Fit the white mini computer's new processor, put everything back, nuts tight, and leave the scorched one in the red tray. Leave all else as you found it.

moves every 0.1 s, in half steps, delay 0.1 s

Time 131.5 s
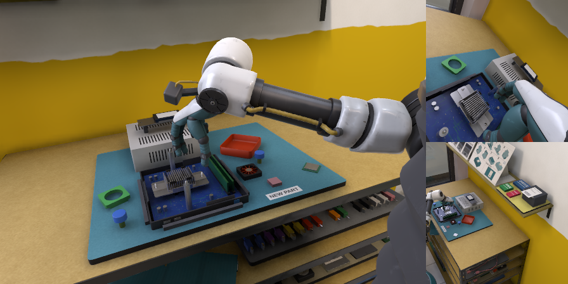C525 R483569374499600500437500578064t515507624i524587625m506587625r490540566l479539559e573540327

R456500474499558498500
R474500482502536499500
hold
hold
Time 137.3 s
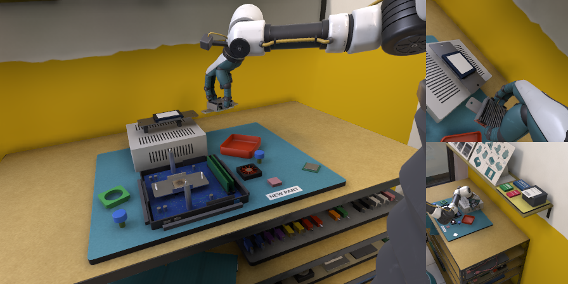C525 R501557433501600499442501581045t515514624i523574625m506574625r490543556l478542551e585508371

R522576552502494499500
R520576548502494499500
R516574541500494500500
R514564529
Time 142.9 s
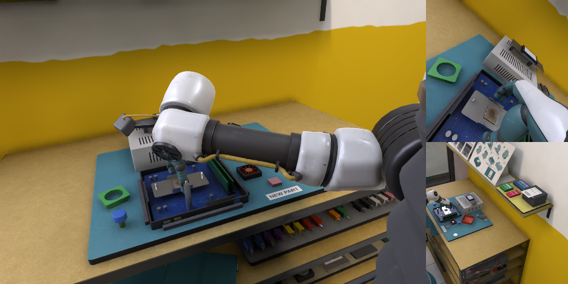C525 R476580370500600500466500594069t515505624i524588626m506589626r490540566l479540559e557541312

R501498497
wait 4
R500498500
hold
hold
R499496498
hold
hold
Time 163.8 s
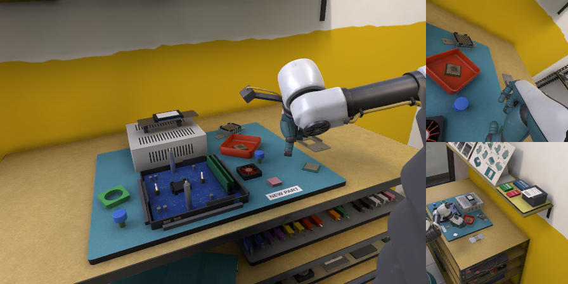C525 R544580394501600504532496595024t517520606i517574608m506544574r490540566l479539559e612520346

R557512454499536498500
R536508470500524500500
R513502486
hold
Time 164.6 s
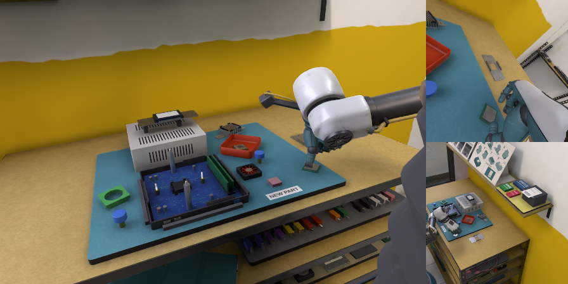C525 R555583385502600503554497584024t517520606i517574608m506544574r490540566l479539559e617521340

R495498498
hold
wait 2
R500510500t499496500i499504499
R500520500
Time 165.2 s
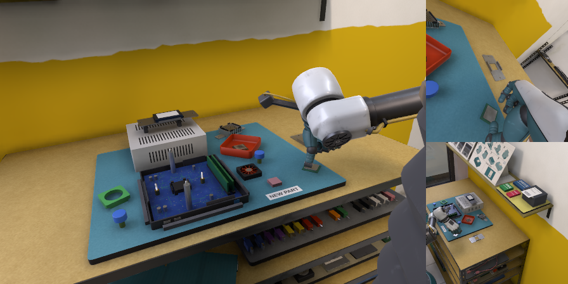C525 R554583386502600503554497584024t517520606i517574608m506544574r490540566l479539559e616522340

R499528498
R497526499t500499500
R499522498
R497514499
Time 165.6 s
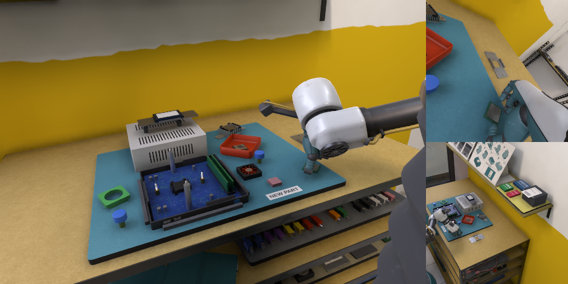C525 R555588386502600503554497584030t516516607i516578607m506544574r490540566l479539559e615525337

R497508499
hold
hold
Rt502504500i501495500
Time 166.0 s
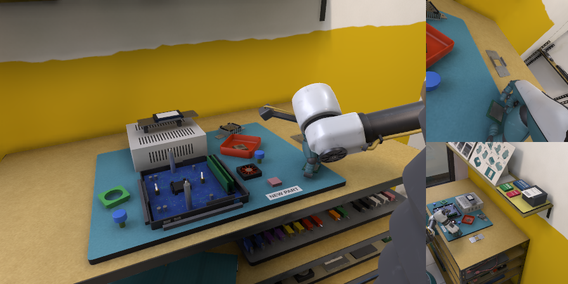C525 R554590386501600503553497584029t515517606i516578607m506544574r490540566l479539559e614525336

Rt502505500
Ri501495500
Rt502505500i500495500
Ri500495500
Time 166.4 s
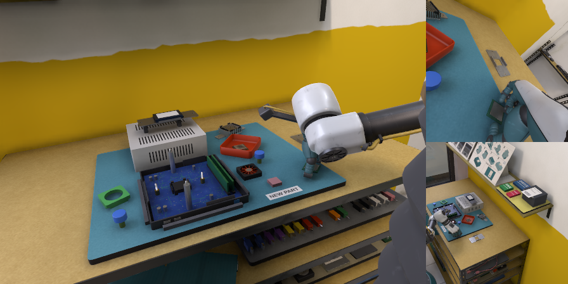C525 R554590385501600503553497584025t515518606i517573607m506544574r490540566l479539559e614525336

Ri500495500
Ri500495500
Rt501504500i500495500
Rt501500500i500499500
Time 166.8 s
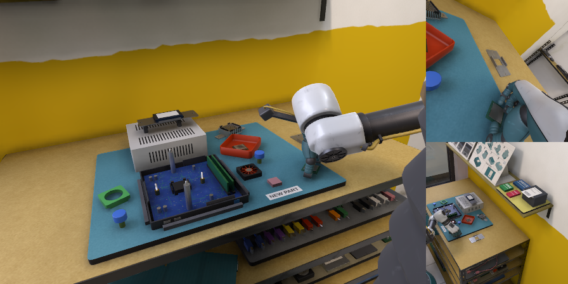C525 R554590386501600503553497584020t516520606i517568608m506544574r490540566l479539559e614525336

Rt501502500i501497499m500500499r500500499l500500499
Rt501503499i501496498m500500497r500500497l500500497
Rt501504499i501495498
Rm500500497r500500497l501500497
Rm500500497r500500497
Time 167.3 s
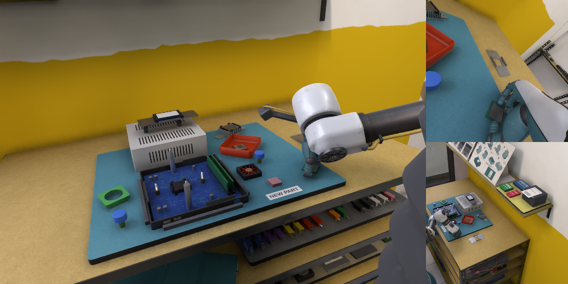C525 R554590385501600503553497584020t516521606i517568608m506544571r491540563l479539557e614525336

Rm500500497l500501498
Rm500500497r500500497l500500498
R500498500
R500492500t500503499m500500497r499501498l500501498
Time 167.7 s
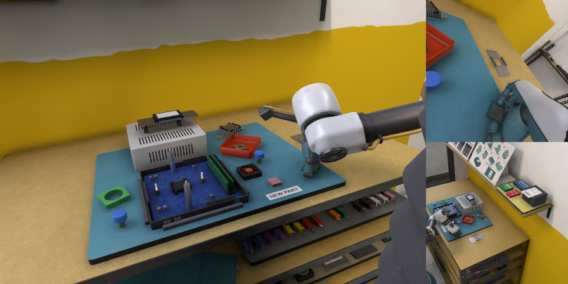C525 R554590385501600503553497584020t516521607i517568608m506544568r491540560l479540554e614525336

R490480499501496497500
R468468493501490497500
R442466487500482500500m500501499r500501499l500501499
R423472481500476500500
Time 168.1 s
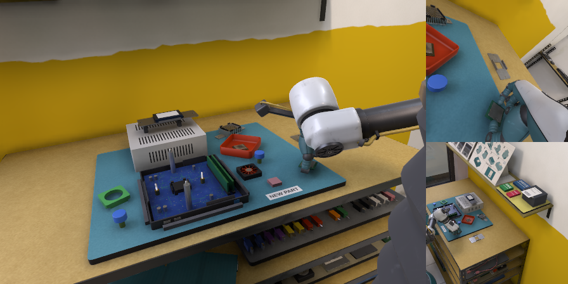C525 R551586385502600503550496587020t517521607i517569608m506544565r490541558l479541553e614526336

R413478480500472500500
R409480480500470500500
R410482482500470500500
R410482482502470499500
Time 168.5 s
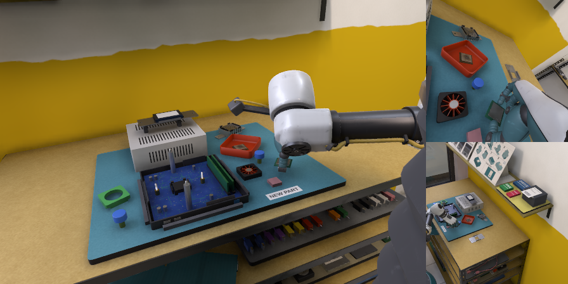C525 R534582382502600503532497595020t517521607i517569608m506545565r490542558l478541552e603534329

R411482481500470500500
R411482481500470500500
R411482481501470502500
R411482481501468502500
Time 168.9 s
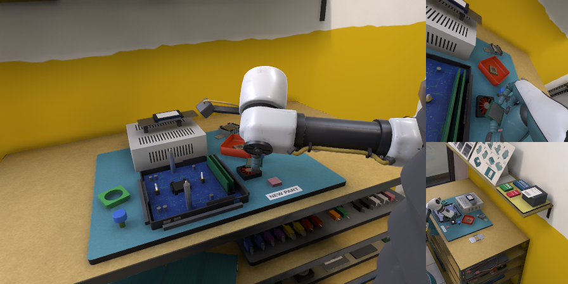C525 R517579378501600503512497599020t517521607i517569608m506545565r490542558l478541552e589540322

R411482481501470502500
R411482481500470500500
R411484481500470500500
R413490480500470500500
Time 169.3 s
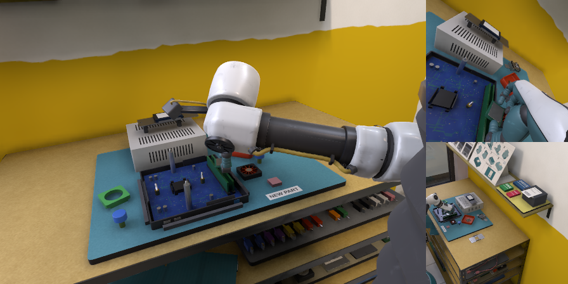C525 R499576375500600503491497600020t517521607i517569608m506545565r490542558l478541552e575542316

R413500480501470502500
R411508481501470502500
R424518483500474500500
R446530487498482501500
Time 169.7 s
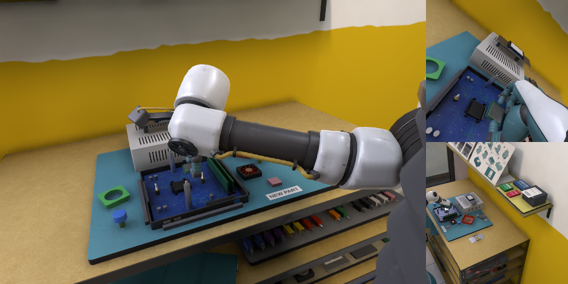C525 R481577372500600504471496596020t517521607i517569608m506545565r490542558l478541552e562542313

R473534492498490501500
R489528497t500504498i501494498r500501500
R499514498501498502500i500497500
R501506497t501504501i500498502m500499510r500498509l501498508
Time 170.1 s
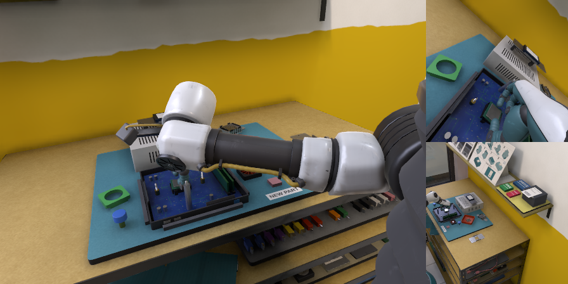C525 R476583371500600503464497593013t517525605i518562606m506545565r490542558l478541552e557541312

Rt501504501i500497502
Rt500504501i500496501
Rt500505500i500495500
Rt500505500i500495500
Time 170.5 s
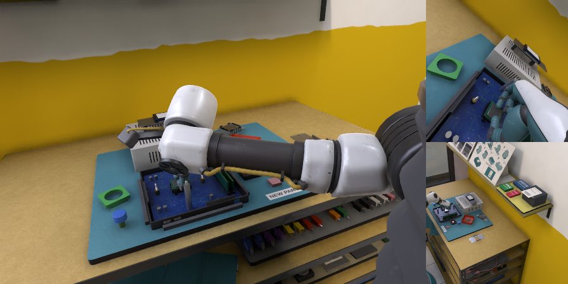C525 R476584371499600503464497593006t517530606i518558608m506544574r490540566l479539560e558541312

Rt500504500i500495500
Rt500504500i501495500
Rt500503500
Ri500500499
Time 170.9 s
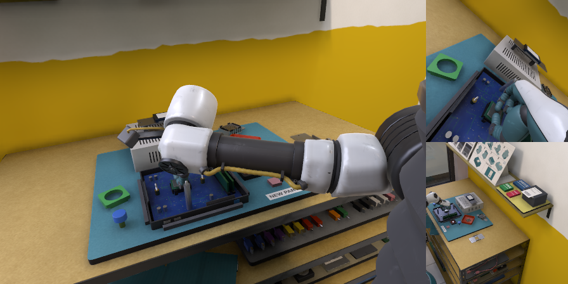C525 R476584371499600503464497593000t517535607i519553608m506544574r490540566l479539560e558541312

R501494497t500488500i498518500
R501486497t499481501i497526499
R501480497t497484501
R499480498t498490500
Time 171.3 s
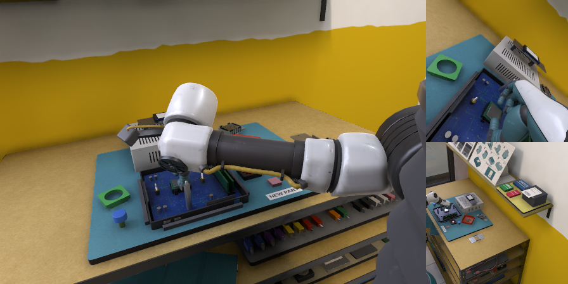C525 R476583371499600503464497593021t517522607i517572608m506544574r490540566l479539560e558541312

R499484498t499496499i499503500
hold
Rt501500500
hold
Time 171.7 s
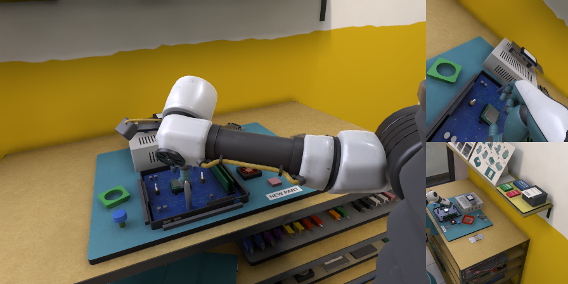C525 R476580371499600503464497593030t516516607i516578607m506544574r490540566l479539560e558541312

hold
hold
hold
R502496499
R503496498
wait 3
R499504498500512500500
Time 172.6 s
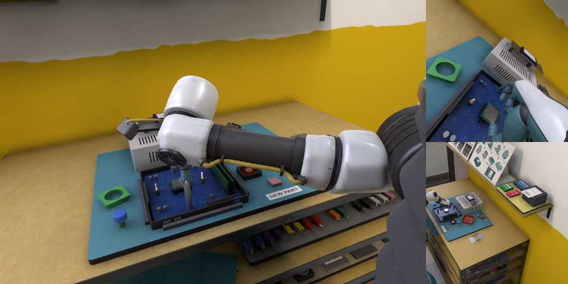C525 R476580371499600503464497593030t516516607i516578607m506544574r490540566l479539560e558541312

R499512498500522500500
R498520497501522502500
R500520496501514502500
R501518497
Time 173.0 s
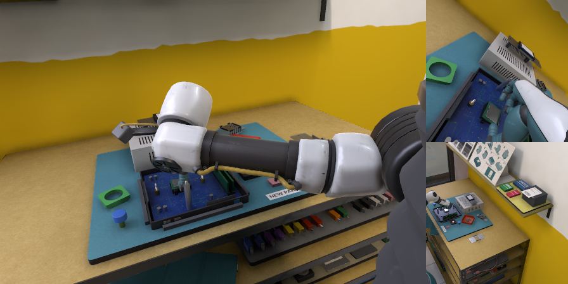C525 R476583370499600503474497597030t516516607i516578607m506544574r490540566l479539560e556541311

R500512500500502500500
R500508500
hold
hold
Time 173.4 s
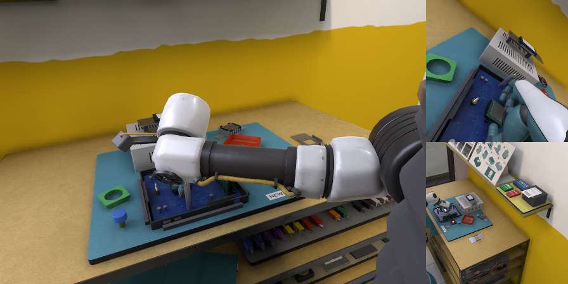C525 R476586370499600503477497597030t516516607i516578607m506544574r490540566l479539560e555541311

R501496497
hold
Rt501506499i501495500
hold
Ri501495500
Rt500502500i500495500
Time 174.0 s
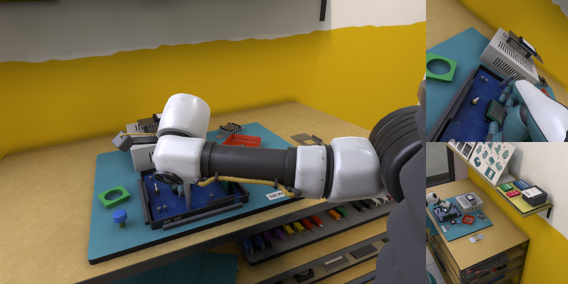C525 R476586370499600503477497597023t517520606i517574607m506544574r490540566l479539560e555541311

Ri500495500
Ri501495500
Rt499499500i500499500m500500499r500500499l500500499
Rt500501499i500498499m500500497r500500497l500500497
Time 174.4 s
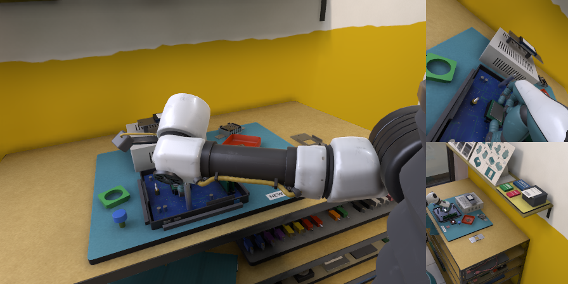C525 R476586370499600503477497597020t517522607i517570608m506544574r490540566l479539560e555541311

Rt500502499
Rt501504499i501496499m500500497r500500497l500500497
Rm500500497r500500497
Ri501495499m500500497r500500497l501501498
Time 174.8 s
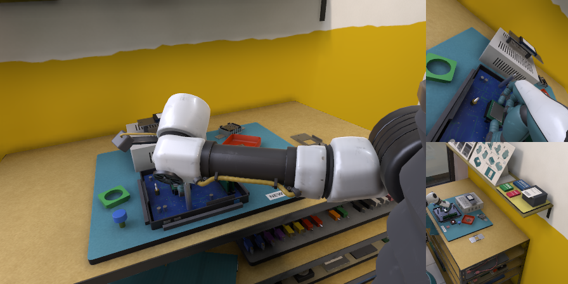C525 R476586370499600503477497597019t517522606i517570608m506544571r490540563l479539557e555541311

Rm500500497r500500497l501501498
Rm500500497l500501498
R499494498
R499490498m500500497r500501498l500501498
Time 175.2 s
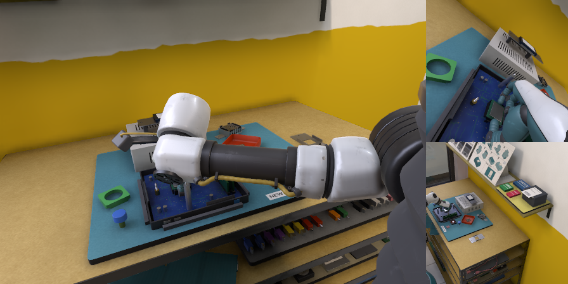C525 R476586370499600503477497597019t517523606i517570608m506544567r490540560l479541554e555541311

R499488498
R501486497
Rr500502499
hold
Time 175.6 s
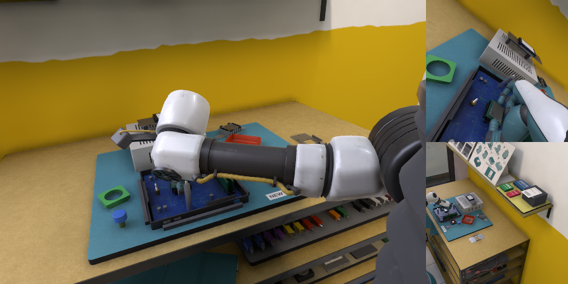C525 R476585370499600503477497597019t518523606i517570608m506544564r490541558l479541552e555541311

hold
R502498499502488499500
R504500500502476499500
R504502500500480500500
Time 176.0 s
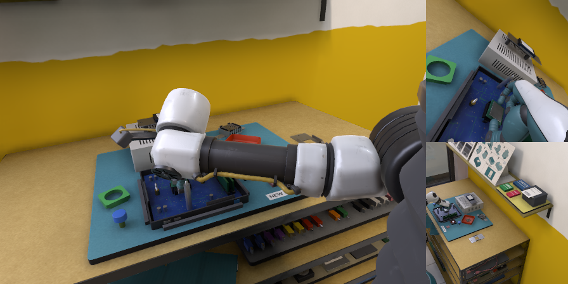C525 R476584370499600503475496597019t518523606i517570608m506544564r490542557l479542552e556541311

R503504498
R501506497
R501506497
R499504498
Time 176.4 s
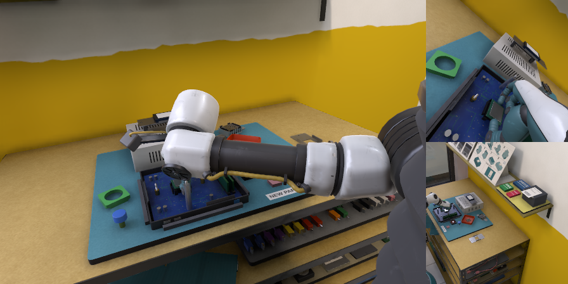C525 R477586371499600503466496594019t518523606i517570608m506544564r490542557l479542552e559541312

hold
hold
Rt499502499i500496498
Rt500501500i500499500
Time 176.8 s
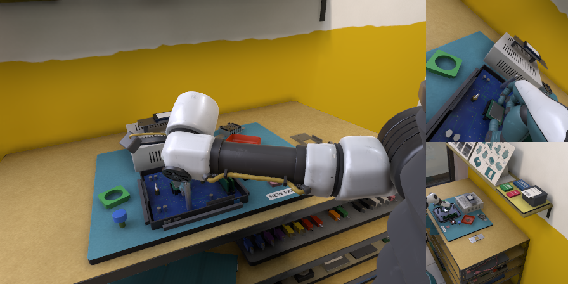C525 R477586370499600503466496594019t518523606i517570608m506544564r490542557l479542552e558541312

Rt500499500i500501500
Rt500496500i500503500
Rt499494501i500505500
Rt499493501i499508500m500499504r500499504l500499502
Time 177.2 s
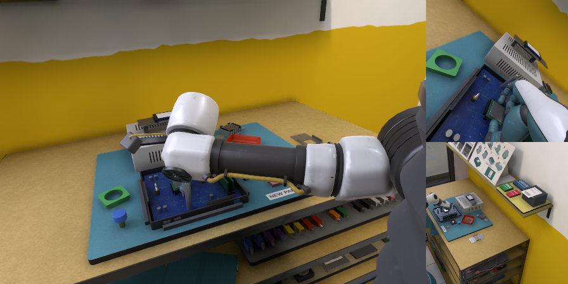C525 R477587371499600503466497594022t517521606i517572608m506544564r490542557l479542552e559541312

Rt499496500m500500506l501497503
Ri499503500m500500506l500498505
Rm500500505r499500502l500499504
Rm500500504r499500502
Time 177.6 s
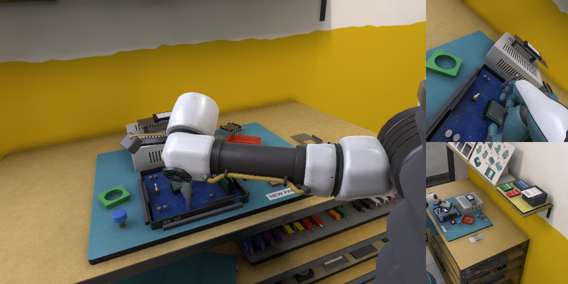C525 R477587371499600503466497594030t516516607i516578608m506544571r490541561l479539556e559541312

Rr500500502l500500502
Rr500500502
Rr500500502l500500502
hold
R501474497r500499501
R501434497r500499501l501500500
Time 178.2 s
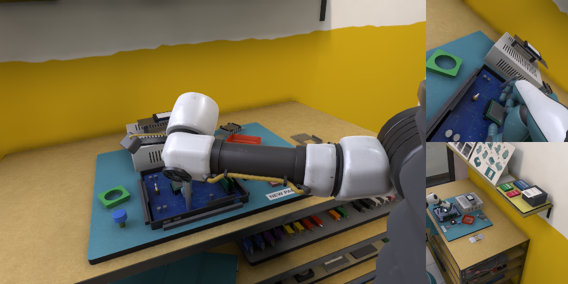C525 R477587371499600503466497594030t516516607i516578608m506544574r490541565l478539560e559541312

R501400497
R499388498
R501412497
R501452497
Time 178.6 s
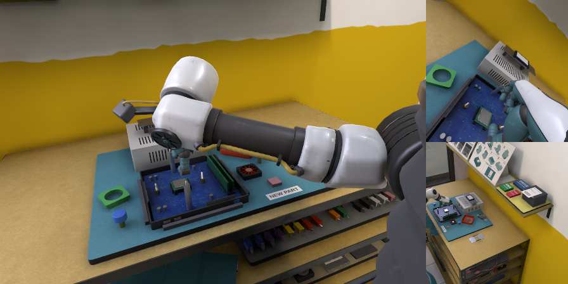C525 R477571370498600503466496594030t516516607i516578608m506544574r490540566l479539560e557541312

R501486497
hold
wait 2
Rt500498504i500503505m500500505
Rt503492512i502511514m499505523
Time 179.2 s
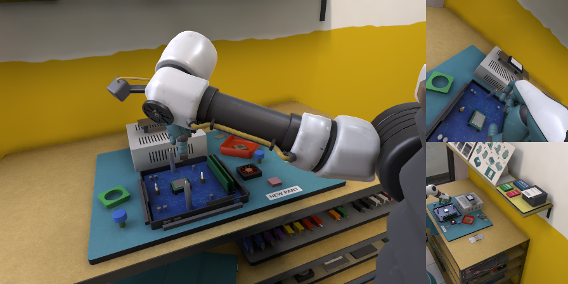C525 R477565370499600503466497594030t516516607i516578608m506544574r490540566l479539560e555541313

Rt500482516i504521516m498528544
Rt497477511i505521509m497551542
Rt499482504i506510503m501555525
Rt499490500i504505500m503533506
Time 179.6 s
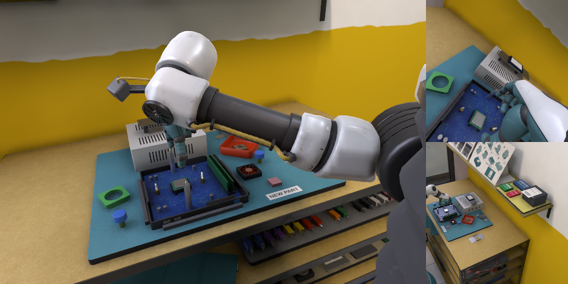C525 R477565370499600503466497594072t516498623i519601625m503570619r490540566l479539560e555541313

Rm502516500
hold
R505498502500502500500t499506501i501494500m500493500
R531498519500516500500t499516501i501488500m500488500
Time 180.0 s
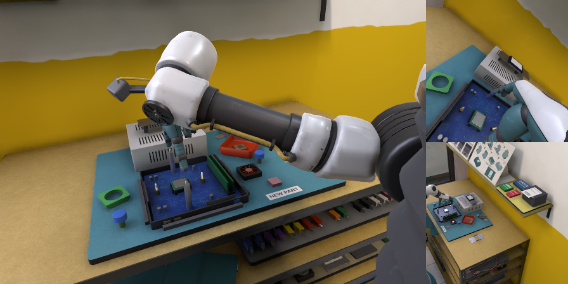C525 R477565370499600503466497594096t516488623i523604625m506605625r490540566l479539560e555541313

R561500539500530500500i500488500m500488500
R579500550500538500500t500502500i500501500m500499500
R584502551500540500500t500506500i500497500m500495500r500500499l500500498
R583500550500542500500t500503500i500498500m500499500r500500501l500500499
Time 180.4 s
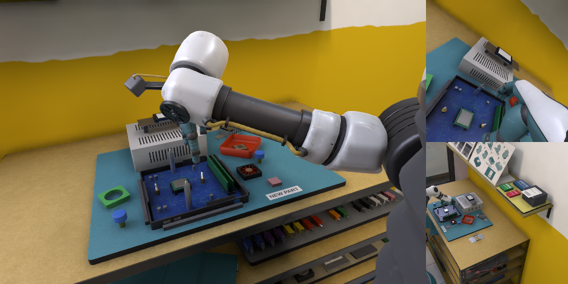C525 R487566377499600503482497598076t515502624i524593625m506593625r490540566l479539560e562541319

R583502550499542498500t500508500i500495500m500497500r500500499
R581502551499542498500t500508500i500496500m500497500r500500497l501501498
R581502551499540498500t500501500i500499500m500499500r500500501l500500501
R581502551500540500500t500497500i500499500m500498500r500500502
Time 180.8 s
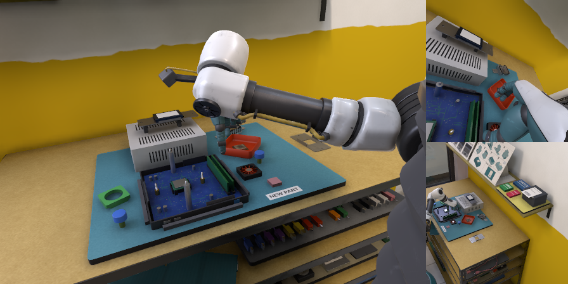C525 R503566387500600503511498599066t515509625i524589625m506591625r490540564l479539558e572539330

R581502551500542500500
R581504551500542500500
R581506551499542498500
R581510551499540498500
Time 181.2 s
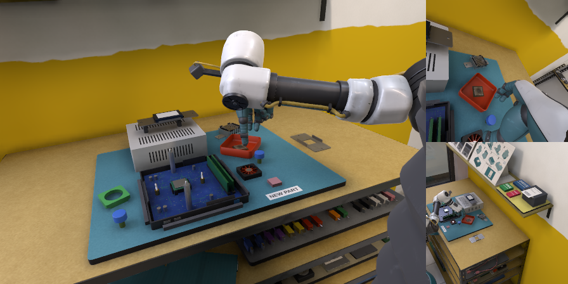C525 R520568398500600502539498592068t515506625i524589625m506589625r490540566l478539560e584532344

R581512551500540500500
R579514550498540501500
R580514552498542501500
R581514551500542500500
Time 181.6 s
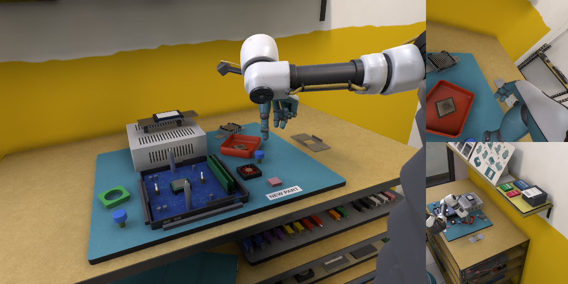C525 R536571408501600501563499578068t515506625i524589625m506589625r490540566l478539560e595521357

R581514551500540500500
R581514551500542500500
R582514552500542500500
R579514550500540500500
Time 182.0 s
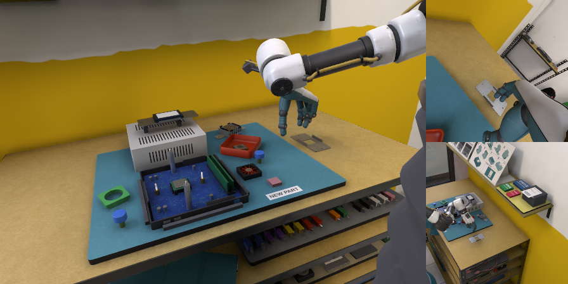C525 R553574419501600501582499557068t515506625i524589625m506589625r490540566l478539560e602505368

R575512547500538500500
R549506530500526500500
hold
hold
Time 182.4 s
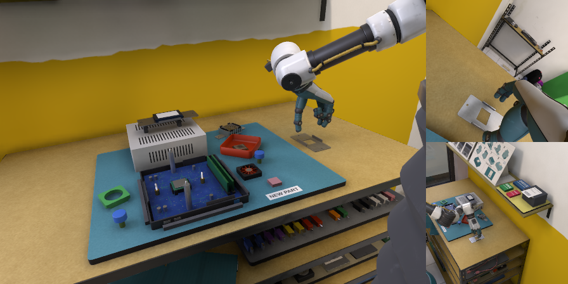C525 R567577428500600500594500535068t515506625i524589625m506589625r490540566l478539560e603497373

hold
hold
hold
hold
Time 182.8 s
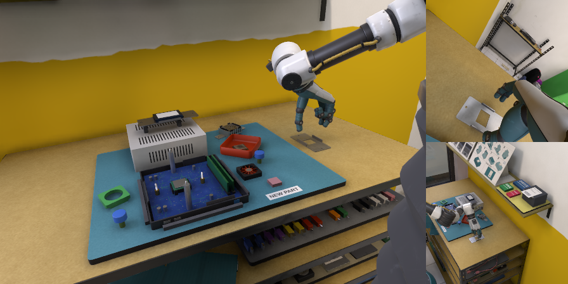C525 R567577428500600500594499534068t515506625i524589625m506589625r490540566l478539560e603497373

hold
R499508498
R499518498
R499526498
R499526498
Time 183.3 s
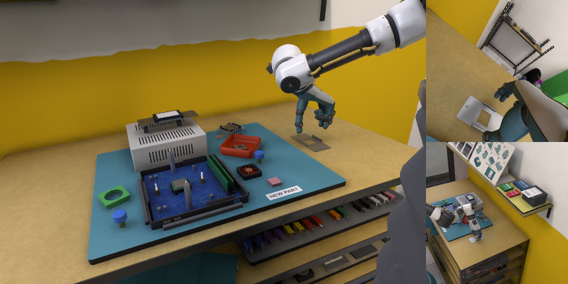C525 R567580428500600500594500534068t515506625i524589625m506589625r490540566l478539560e602501371

R498528497
R498524497
R498520497
R499516498
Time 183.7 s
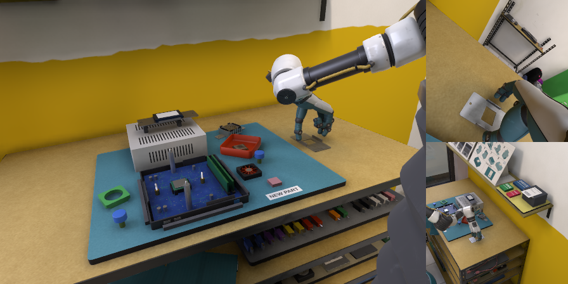C525 R567585428500600500594500534068t515506625i524589625m506589625r490540566l478539560e599509366

hold
hold
hold
hold
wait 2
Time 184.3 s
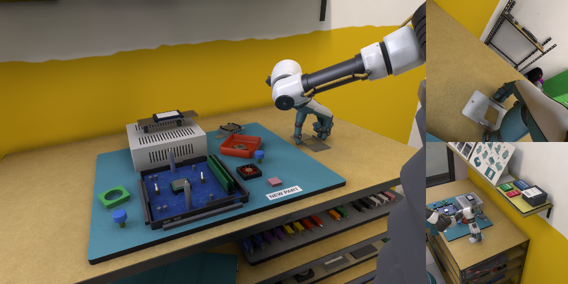C525 R567588428500600500594499534068t515506625i524589625m506589625r490540566l478539560e598512365

R500496500
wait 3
Rt500504500i500495500m500495500
hold
Rt500504500i500495500m500495500
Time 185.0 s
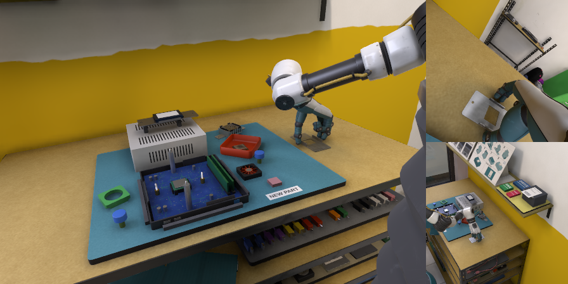C525 R567588428500600500594499534066t515507625i524587625m506588625r490540566l478539560e598511365

Rt500504500i500495500m500495500
Rt500504500i500495500m501495500
Rt500504500i500495500m501495500
Rt500501500i500499500m500499500
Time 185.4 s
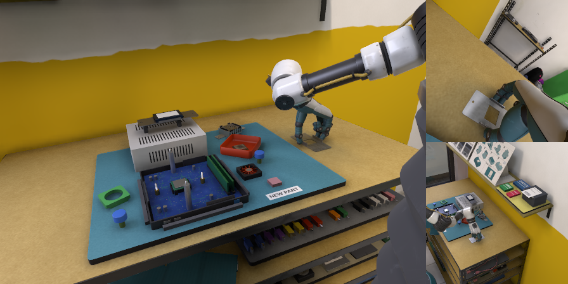C525 R567588428500600500594499534055t515511625i524581625m506581625r490540566l478539560e598511365

Rt501507499i500497499m500497499r500500499l501500499
Rt501515498i499495499m499495498r500500497l501500497
Rt501518498i499492499m500492498
Rr500500497l501500497
